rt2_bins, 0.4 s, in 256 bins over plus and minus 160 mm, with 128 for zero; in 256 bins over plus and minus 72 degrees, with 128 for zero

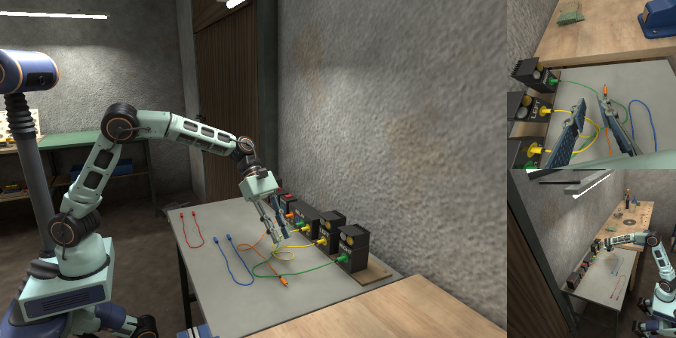R 589 -263 111, 17 -62 -77, -96 -27 0, 28. Base. Camera 249 -970 559, 33 89 -30, 93 -36 -3

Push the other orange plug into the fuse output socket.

0 117 106 112 128 128 102 204 128 128 128
